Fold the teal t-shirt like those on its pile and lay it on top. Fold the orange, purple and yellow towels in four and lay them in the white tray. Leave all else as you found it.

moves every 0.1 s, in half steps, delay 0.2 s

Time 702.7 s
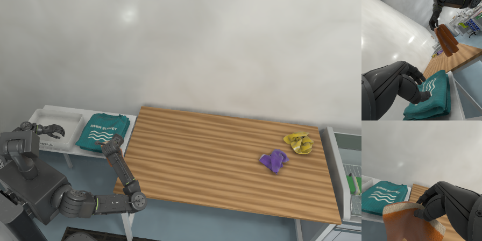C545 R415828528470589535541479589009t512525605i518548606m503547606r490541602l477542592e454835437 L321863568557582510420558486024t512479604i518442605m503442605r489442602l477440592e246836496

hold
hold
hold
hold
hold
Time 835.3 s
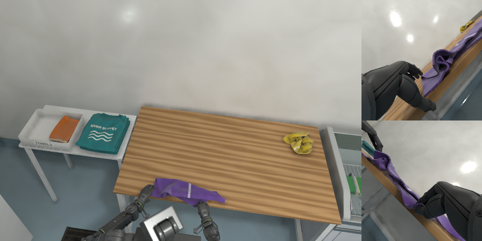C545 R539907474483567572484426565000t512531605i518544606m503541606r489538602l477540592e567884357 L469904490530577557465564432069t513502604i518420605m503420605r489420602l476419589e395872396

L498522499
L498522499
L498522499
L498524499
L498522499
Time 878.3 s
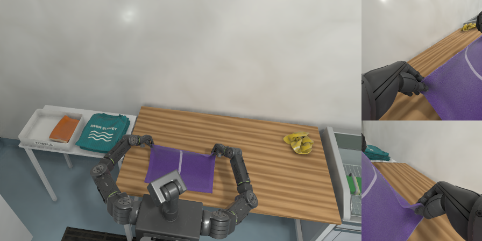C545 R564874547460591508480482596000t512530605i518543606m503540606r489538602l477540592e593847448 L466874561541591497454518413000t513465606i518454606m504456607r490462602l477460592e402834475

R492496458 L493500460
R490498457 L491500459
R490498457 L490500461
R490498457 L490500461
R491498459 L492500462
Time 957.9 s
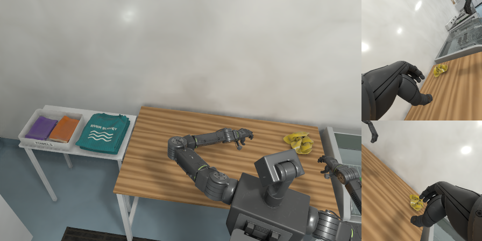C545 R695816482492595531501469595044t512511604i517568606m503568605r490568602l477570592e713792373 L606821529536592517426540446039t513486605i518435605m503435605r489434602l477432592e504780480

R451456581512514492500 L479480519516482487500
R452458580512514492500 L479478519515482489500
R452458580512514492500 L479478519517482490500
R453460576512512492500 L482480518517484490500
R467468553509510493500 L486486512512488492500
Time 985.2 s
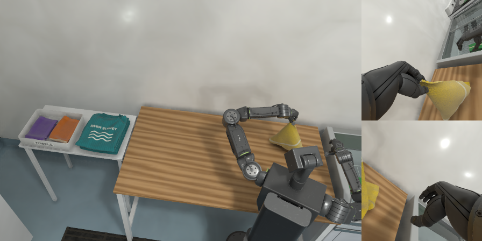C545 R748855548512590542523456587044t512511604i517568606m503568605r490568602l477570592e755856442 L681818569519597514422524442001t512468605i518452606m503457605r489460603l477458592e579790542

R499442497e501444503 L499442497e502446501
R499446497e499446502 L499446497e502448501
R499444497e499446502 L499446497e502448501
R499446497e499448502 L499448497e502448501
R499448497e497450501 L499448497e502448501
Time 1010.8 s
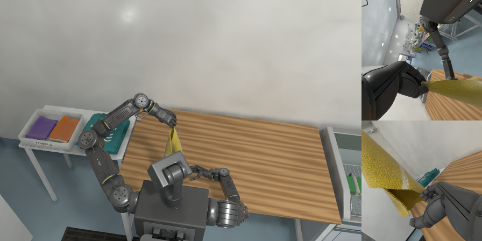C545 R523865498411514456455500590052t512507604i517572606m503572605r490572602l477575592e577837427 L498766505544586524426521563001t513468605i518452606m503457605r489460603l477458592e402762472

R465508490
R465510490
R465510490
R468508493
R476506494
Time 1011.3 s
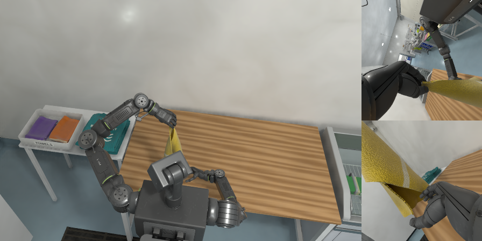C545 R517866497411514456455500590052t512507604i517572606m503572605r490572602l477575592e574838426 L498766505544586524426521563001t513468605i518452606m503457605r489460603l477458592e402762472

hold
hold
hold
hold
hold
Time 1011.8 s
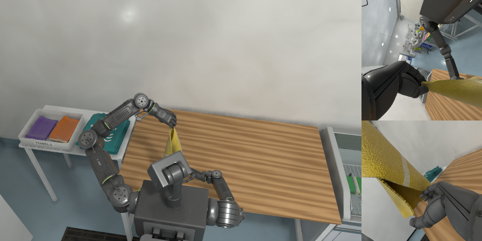C545 R514867496411514456455500590052t512507604i517572606m503572605r490572602l477575592e572839426 L498766505544586524426521563001t513468605i518452606m503457605r489460603l477458592e402762472

hold
R494502498
hold
hold
hold
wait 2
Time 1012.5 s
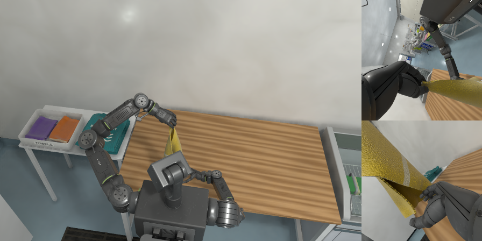C545 R513867496411514456455500590052t512507604i517572606m503572605r490572602l477575592e572839426 L498766505544586524426521563001t513468605i518452606m503457605r489460603l477458592e402762472

hold
hold
R493502495t500502500m500499500r500499500l500499500
R489502491t500504500i500499500r500494500l500494500
R486502488t501513499i500494500m500497500l500494500
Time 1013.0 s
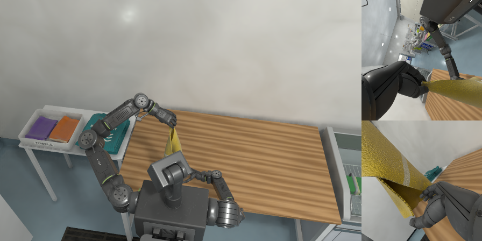C545 R513867496411514456456500590052t512507604i517572606m503572605r490572602l477575592e572839426 L498766505544586524426521563001t513468605i518452606m503457605r489460603l477458592e402762472

R485502485t500502500i500499500m500499500r500497500l500497500
R485502485t501511499i500494500m500496500r500496500l500497500
R485502485t500495500i500501500m500499500r500502500l500502500
R484500487
R484502487
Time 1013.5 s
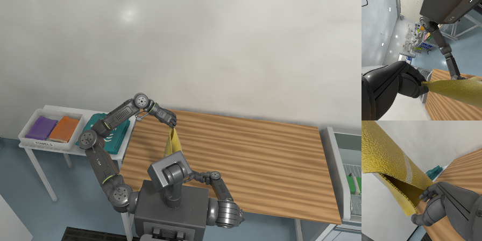C545 R511868494411514456456500590042t513514604i517568606m503569605r490567602l477569592e572840424 L498766505544586524426521563001t513468605i518452606m503457605r489460603l477458592e402762472

R486502488e515500491
R485502485
R486502486
R484502487
R484502487
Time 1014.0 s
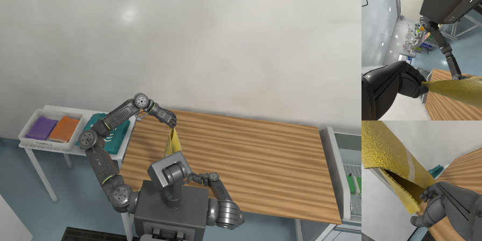C545 R509868492411514456456500590046t513510604i517569606m503569605r489569602l477571592e572841422 L498766505544586524426521563001t513468605i518452606m503457605r489460603l477458592e402762472

R484502487
hold
hold
hold
hold
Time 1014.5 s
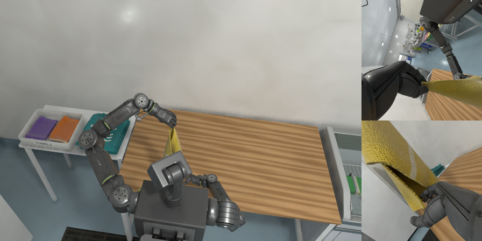C545 R506868490411514456456500590046t513510604i517569606m503569605r489569602l477571592e572842421 L498766505544586524426521563001t513468605i518452606m503457605r489460603l477458592e402762472

hold
hold
hold
hold
hold
hold
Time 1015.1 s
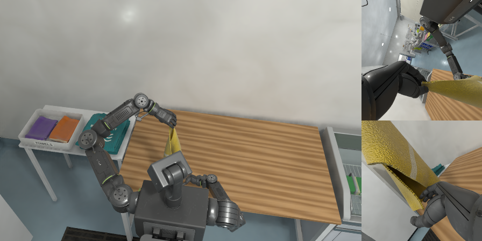C545 R506868490411514456456500590046t513510604i517569606m503569605r489569602l477571592e572842421 L498766505544586524426521563001t513468605i518452606m503457605r489460603l477458592e402762472

hold
hold
hold
hold
hold
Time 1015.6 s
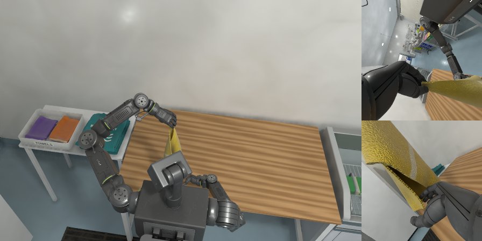C545 R506868490411514456456500590046t513510604i517569606m503569605r489569602l477571592e572842421 L498766505544586524426521563001t513468605i518452606m503457605r489460603l477458592e402762472

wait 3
R494502498t500506500i500495500m500495500r500495500l500496500
R491500496
R489500495i500495500m500495500r500495500l500496500
R489500495t500504500i500494500m500495500r500495500l500496500
R489502495t500503500i500494500m500495500r500494500l500496500
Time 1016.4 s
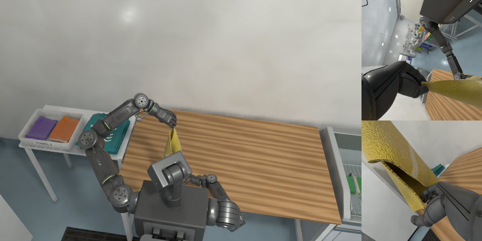C545 R506868490411514456456500590039t513514604i517566606m503565605r490566602l477568592e572842421 L498766505544586524426521563001t513468605i518452606m503457605r489460603l477458592e402762472

R489502495t500503500i500494500m500495500r500494500l500496500
R489502495t500503500i500494500m500495500r500494500l500496500
R489500495t500503500i500494500m500495500r500494500l500496500
Rt500504500i500494500m500495500r500494500l500496500
Ri500494500m500495500r500494500l500495500
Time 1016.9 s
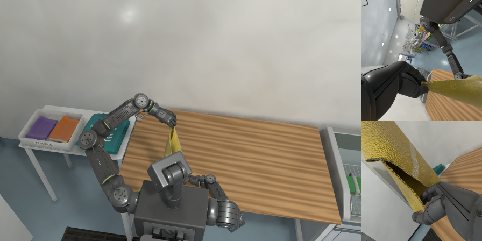C545 R504868489411514456455500590027t513518604i517557606m503558605r490558602l477562592e571842420 L498766505544586524426521563001t513468605i518452606m503457605r489460603l477458592e402762472

Rt500504500i500494500m500495500r500494500l500495500
Rt500504500i500494500m500495500r500495500l500495500
Rt500504500m500495500l500495500
Rt500504500m500496500l500495500
Rt500504500l500495500
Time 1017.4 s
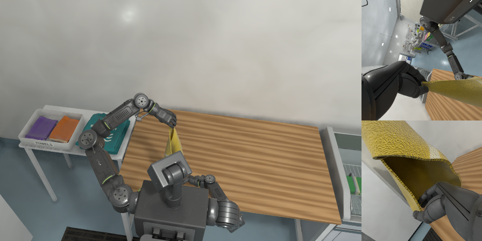C545 R503868489411514456455500590014t513523604i517549606m503551605r490549603l477555592e571843420 L498766505544586524426521563001t513468605i518452606m503457605r489460603l477458592e402762472

Rt499504500
Rt499505500
Rt500502500i500498500m500499500r500498500l500498500
Rt501511496i500492497m500496498r500493500l500493500
Rt502519492i499486495m501493497r500491500l500492500
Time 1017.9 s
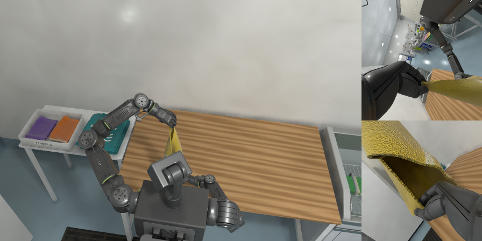C545 R503868489411514456456500590005t513529604i517546606m503547605r490547603l477549592e571843420 L498766505544586524426521563001t513468605i518452606m503457605r489460603l477458592e402762472

Rt502517494i499488496l500493500
Rt501513495i499490496m500496499
Rt501511497i500492497m500498500
Rt501508498i500493498
Rt500506498i500494498m500499500
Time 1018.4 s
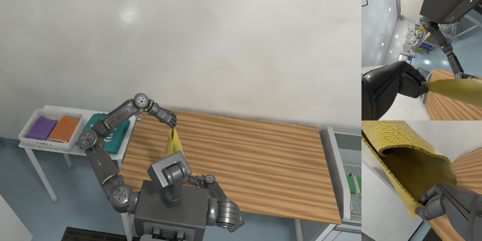C545 R503868489411514456456500590001t513531604i517544606m504543604r489539603l477541592e571843420 L498766505544586524426521563001t513468605i518452606m503457605r489460603l477458592e402762472

Rt500505499
Rt500505499
Rt500505499i500497499
hold
Rt500505499
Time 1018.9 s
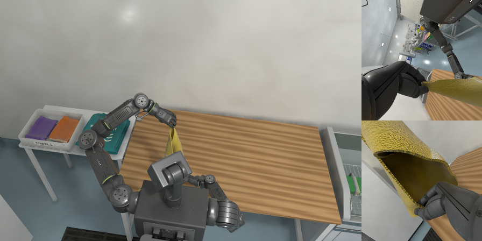C545 R503868489411514456456500590001t513529605i517542605m503543605r490538603l477540592e571843420 L498766505544586524426521563001t513468605i518452606m503457605r489460603l477458592e402762472

hold
Rm500499500
hold
Rt500504499
hold
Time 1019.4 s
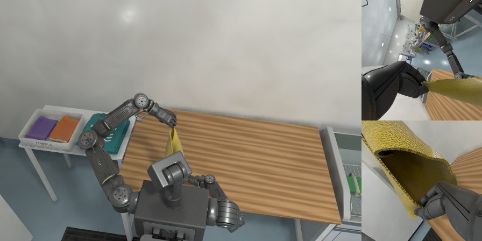C545 R503868489411514456455500590002t513528605i518542605m503543605r490538603l477540592e571843420 L498766505544586524426521563001t513468605i518452606m503457605r489460603l477458592e402762472

hold
Rm500499500
hold
hold
hold
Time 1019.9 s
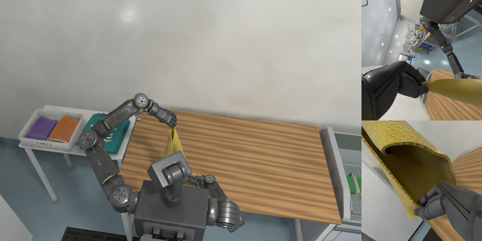C545 R503868489411514456455500590002t512528605i518542605m503543605r490538603l477540592e571843420 L498766505544586524426521563001t513468605i518452606m503457605r489460603l477458592e402762472

hold
hold
hold
hold
hold
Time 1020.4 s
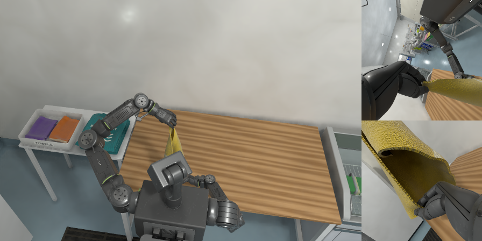C545 R503868489411514456455500590002t512528605i518542605m503543606r490538603l477540592e571843420 L498766505544586524426521563001t513468605i518452606m503457605r489460603l477458592e402762472

hold
hold
hold
hold
hold
hold
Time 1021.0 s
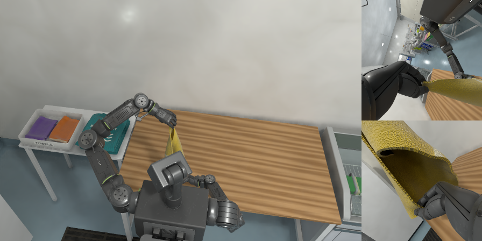C545 R503868489411514456456500590002t512528605i518542605m503543606r490538603l477540592e571843420 L498766505544586524426521563001t513468605i518452606m503457605r489460603l477458592e402762472

hold
hold
hold
hold
hold
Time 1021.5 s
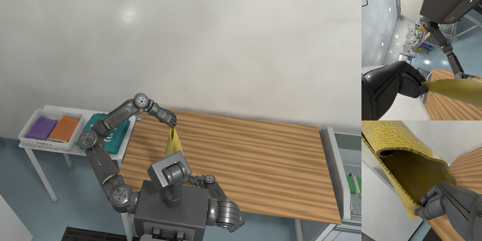C545 R503868489411514456455500590002t512528605i518542605m503543606r490538603l477540592e571843420 L498766505544586524426521563001t513468605i518452606m503457605r489460603l477458592e402762472

hold
hold
hold
R503496499502502496500 L492506499498496499500
R507488499503502493500 L489510500496492498500
R512484498505504489500 L486512498494490498500
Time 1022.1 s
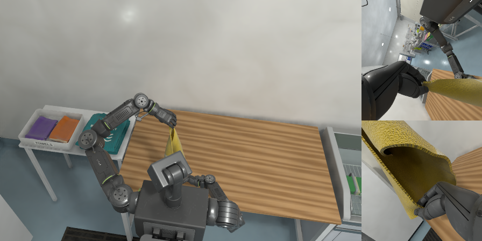C545 R503868489411514456456500590002t512528605i518542605m503543606r490538603l477540592e571843420 L498766505544586524426521563001t513468605i518452606m503457605r489460603l477458592e402762472

R512482496505504489500 L486514498492488499500
R514480497505504487500 L484514498492486499500
R517478496505504487500 L484514498492484499500
R519480497506504485500 L481512499492484499500
R519482495506506485500 L478510500490484498500e501486498
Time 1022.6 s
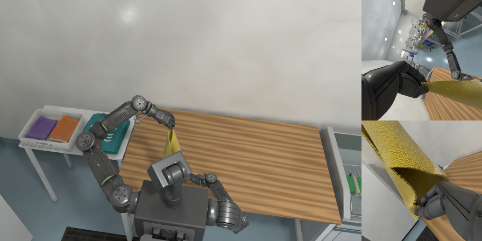C545 R506864489412522459458500591002t512528605i518542605m503543606r490538603l477540592e576841418 L496768505543587523421524556001t513468605i518452606m503457605r489460603l477458592e400764471

R521486496507506483500 L476506501488482497500e501488498
R524486495507506483500 L476504501488480497500
R528486494508506482500 L471504501488478497500
R531484493508506480500 L471504503488478497500
R532484492508506480500 L469506502487478499500
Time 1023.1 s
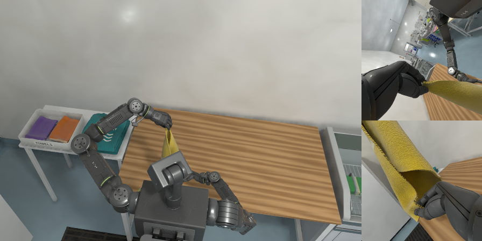C545 R511861489413534464462500592002t512528605i518542605m503543606r490538603l477540592e583839416 L492769505542588522415529544001t512468605i518452606m503457605r489460603l477458592e395764467

R534482492508506480500 L466506503486478498500
R534480492508508480500 L466508503486476498500
R535480495509508478500 L464510502486476496500
R535476493509508478500 L464512502486476496500
R537474494509506478500 L460514503486476498500
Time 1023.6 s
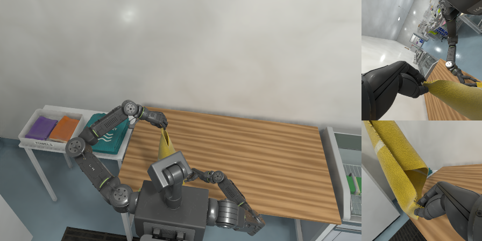C545 R519858488418548471466500594002t512528605i518542605m503543606r490538603l477540592e592834413 L486770506539590520410534526001t512468605i518452606m503457605r489460603l477458592e390765462

R542470494510508476500e557452478 L458518502484474498500
R544466494511508474500 L458522502484472498500
R542464494511508474500 L456524501484472498500
R540462493510508476500 L458526502486472498500
R539460495510508476500 L456528501484474498500
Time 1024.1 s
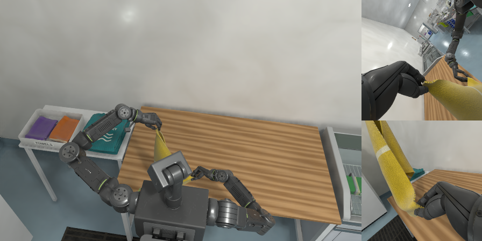C545 R529853487426564479472498596001t512528605i518542605m503543606r490538603l477540592e602827411 L479774506538591518407537505001t512468605i518452606m503457605r489460603l477458592e384766456

R539456495508508475500 L458532502484472498500
R539452495509508473500 L459534500484472498500
R538450496511508474500 L460536498484472498500
R536450496511508474500 L461538499484472498500
R532450496510508476500 L464540498484474498500
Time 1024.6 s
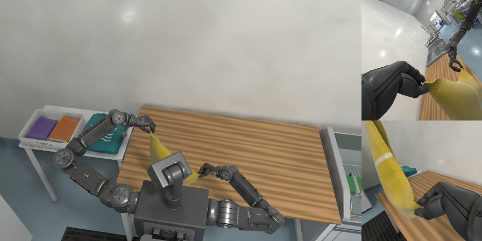C545 R538844487437577488477496597001t512528605i518542605m503543606r490538603l477540592e609818409 L471780507536592515409538483001t512468605i518452606m503457605r489460603l477458592e379768449

R529448497510508476500 L468542498484474498500
R526448500510508476500 L468544498484472498500
R523448501508506475500 L473542497486472498500
R522448500508506475500 L473542497486474498500
R517450501510506476500 L477540497486474496500
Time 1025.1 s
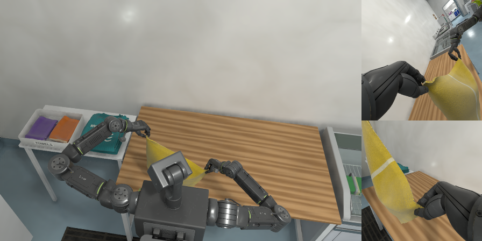C545 R546834487451587498482492598001t512528605i518542605m503543606r490538603l477540592e614811408 L465788506535593511415537461001t512468605i518452606m503457605r489460603l477458592e375770442

R513454499509508478500 L480538496486476496500
R511456500509508478500 L483536495486476498500
R508456501509508478500 L484536496486476498500
R508458501509506478500 L486536496486478498500
R506460502508506480500 L488534497486478496500
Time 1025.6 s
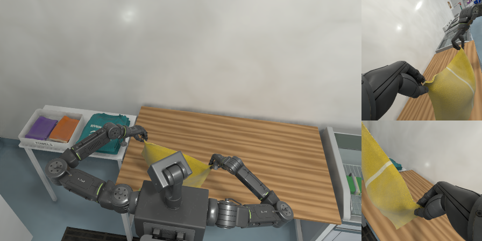C545 R551824488466594506486488598001t512528605i518542605m503543606r490538603l477540592e616806410 L462795506535593508425533443001t512468605i518452606m503457605r489460603l477458592e373772437

R504462502508506480500 L488530497488478497500
R501464503508506482500e515464495 L491528496488478497500
R501466503506506481500e517460496 L491526496488480497500
R499470502505506483500e518458494 L493524497490482498500
R499472502507506483500e517462490 L493524495489482500500
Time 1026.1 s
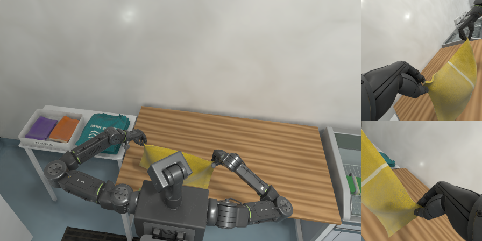C545 R554816489480597514488484598001t512528605i518542605m503543606r490538603l477540592e616803415 L461801505536593505435529429001t512468605i518452606m503457605r489460603l477458592e372773435

R497476501506506485500e519464486 L495522496489484500500
R497478501506504485500e517466485 L495520496490484498500
R497480501505504487500e518466482 L494516498492486499500
R497480501505504487500e519464480 L492514499492488499500
R500482500505504489500e522462474 L490514498494488500500
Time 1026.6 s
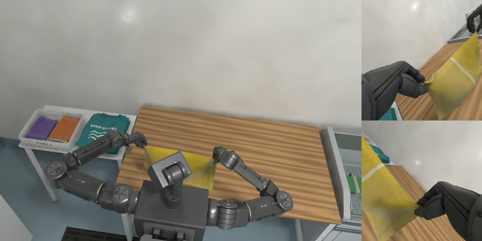C545 R555810489492598519490481598001t512528605i518542605m503543606r490538603l477540592e616799420 L461806504536593503445524420001t512468605i518452606m503457605r489460603l477458592e372773435

L490510498
hold
R496500498 L492504499498498499500
hold
L494502500
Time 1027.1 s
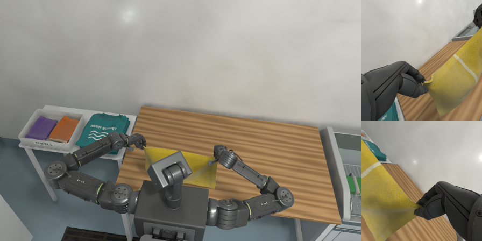C545 R556807490497598521490479597001t512528605i518542605m503543606r490538603l477540592e616795422 L461807504537593502450522416001t512468605i518452606m503457605r489460603l477458592e372773435

hold
hold
hold
R494502500
hold
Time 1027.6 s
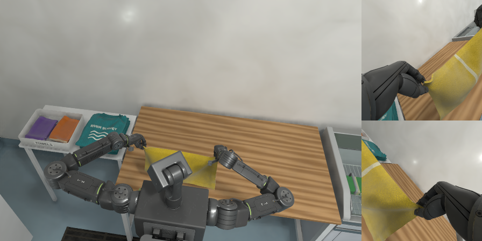C545 R556807490497598521490479597001t512528605i518542605m503543606r490538603l477540592e617795422 L460807504537593502451521415001t512468605i518452606m503457605r489460603l477458592e372773435

hold
hold
hold
hold
hold
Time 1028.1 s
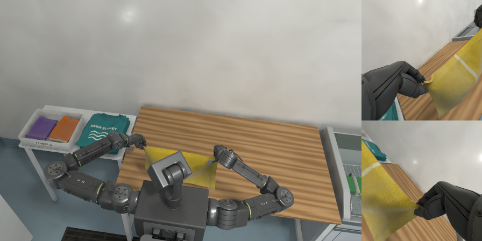C545 R556807490497598521490479597001t512528605i518542605m503543606r490538603l477540592e616795422 L461807504537593502451521416001t512468605i518452606m503457605r489460603l477458592e372773435

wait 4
R497502497500498500500 L493502497
R500504496499494502500 L489504495
R500504494500490504500e531466435 L487506495500498500500
R499504493500490506500 L487506495
R499504493500490506500 L487506495500498500500
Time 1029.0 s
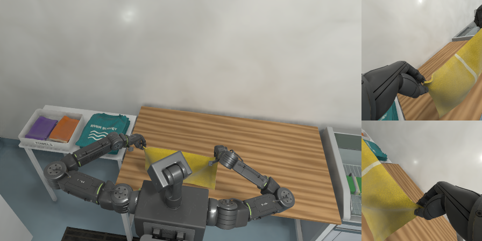C545 R556807489497598521489479597001t512528605i518542605m503543606r490538603l477540592e617795421 L460808504537593502451521415001t512468605i518452606m503457605r489460603l477458592e372773434

R500504494500490506500 L487504495500498500500
R500504494500490506500 L487506495498496499500
R500504494500490506500 L487504495
R498504495498492504500 L489504495
hold
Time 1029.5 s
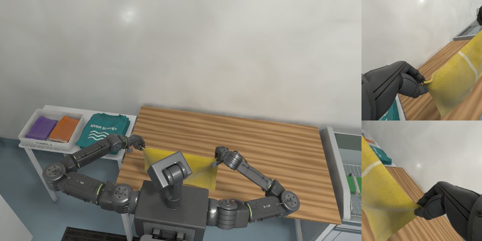C545 R557808488491598520483479596002t512528605i518542605m503543606r490538603l477540592e620791416 L459809503537593503453521414001t512468605i518452606m503457605r489460603l477458592e371774432

hold
hold
hold
hold
B496500500
B483501500
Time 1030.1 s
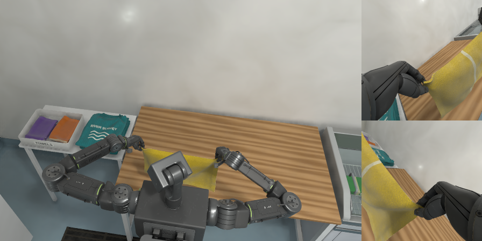C545 R558808488489598519481479596002t512528605i518542605m503543606r490538603l477540592e621790413 L458809503537593503454521414001t512468605i518452606m503457605r489460603l477458592e371774432

B468502499
B458503499
R490494483 B458503499
B467502500
B484501500
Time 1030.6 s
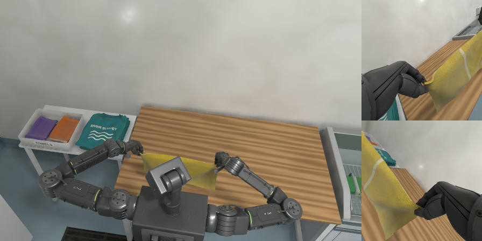C545 R556809477489598519481479596002t512528605i518542605m503543606r490538603l477540592e619790401 L456809492537593502453521414001t512468605i518452606m503457605r489460603l477458592e368774419

hold
L499512528497500501500
hold
hold
L491494481
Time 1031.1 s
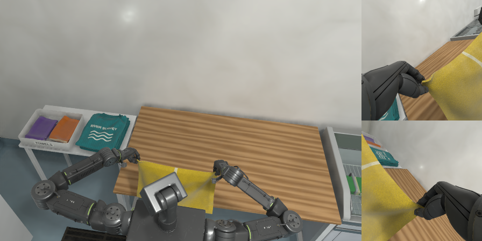C545 R554809468489598519481479596002t512528605i518542605m503543606r490538603l477540592e616791393 L454809484537593502453521414001t512468605i518452606m503457605r489460603l477458592e367774413

hold
hold
hold
hold
hold
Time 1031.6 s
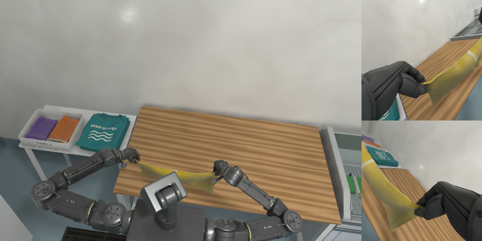C545 R554808466490597520481478596001t512528605i518542605m503543606r490538603l477540592e617790393 L454808482537593503454521414001t512468605i518452606m503457605r489460603l477458592e367774412

hold
hold
hold
R495508502e512490466 L495508502e509504525
R495520502e513502464 L495522502e509516525
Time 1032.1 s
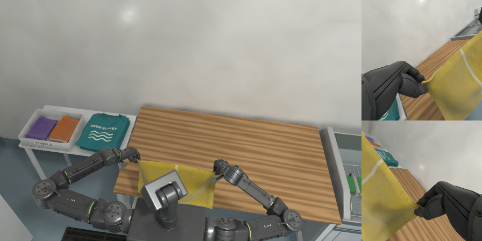C545 R554808467489597520481479596002t512528605i518542605m503543606r490538603l477540592e617790393 L454809483537593503454521414001t512468605i518452606m503457605r489460603l477458592e366774412

R494538500e513520464 L494538500e509534525
R494554498e512534462 L494554498e508548523
R494566498e512540462 L494566498e509554525
R494568500e512540462 L494568500e509554525
R494560500e513534464 L494560500e509550525
